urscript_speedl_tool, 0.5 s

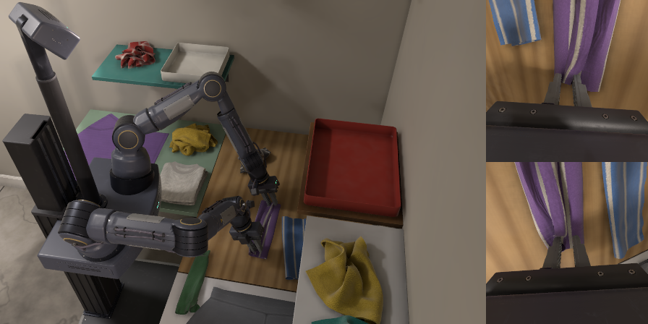R 22 1378 959, 36 93 -10, 89 -38 -26, 18. L 88 1378 1179, 36 93 -11, -89 37 27, 18. Base. Camera 2154, -1 70 72, 100 2 0

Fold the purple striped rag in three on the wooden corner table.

speedl(in_tool([-0.001, 0.037, 0.011, 0.00, 0.00, 0.00]), a=5) # right
rq_move(214) # right
speedl(in_tool([0.000, -0.036, 0.010, 0.00, 0.00, 0.00]), a=5) # left
rq_move(214) # left
set_base([0.000, 0.000, 0.000])
